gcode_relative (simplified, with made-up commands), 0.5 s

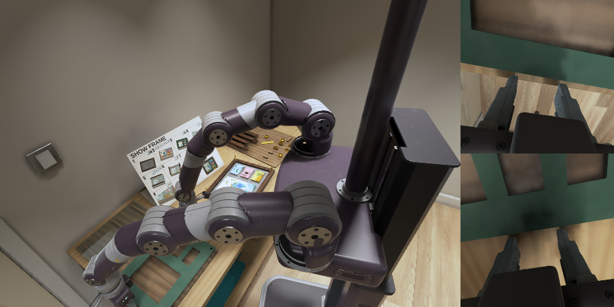R 477 -1 29, 0 1 -100, 95 -30 0, 50. L 581 320 30, 1 0 -100, -95 30 -1, 50. Base. Camera 89 534 870, 28 -75 -60, -96 -28 -9

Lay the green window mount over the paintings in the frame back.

T1 G91 G1 X0.0 Y0.9 Z-3.1
T2 G91 G1 X-0.5 Y-1.4 Z-3.1
